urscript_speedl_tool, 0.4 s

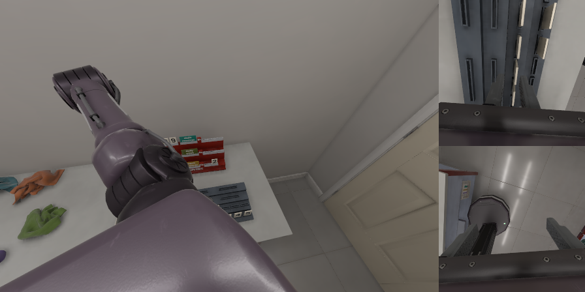R 465 395 -160, 0 100 0, 55 0 -84, 110. L -228 713 265, 1 100 1, 17 1 -99, 24. Base. Head 57 46. Camera 839, 0 73 69, 100 0 0

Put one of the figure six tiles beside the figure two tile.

speedl(in_tool([0.002, 0.000, 0.000, 0.00, 0.00, 0.00]), a=5) # right
rq_move(0) # right
speedl(in_tool([-0.017, 0.020, 0.022, 0.00, 0.00, 0.00]), a=5) # left
rq_move(200) # left
set_base([0.000, 0.000, 0.000])
set_head([0.00, 0.00])
